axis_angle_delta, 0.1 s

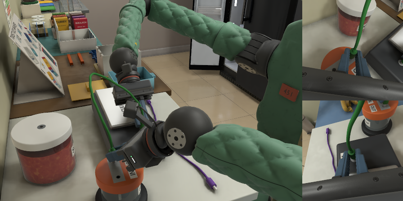R 643 -191 99, 21 79 -58, 96 -26 0, 15. L 788 -81 126, 34 -74 -57, -91 -42 0, 15. Camera 1015 383 539, -51 -72 -48, -82 58 -1

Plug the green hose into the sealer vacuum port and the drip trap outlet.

right position: -0.1 0.0 -0.8; gripper: 0.0
left position: 0.0 0.0 -0.6; rotation: 0.88 -0.05 0.47 0.1; gripper: 0.0
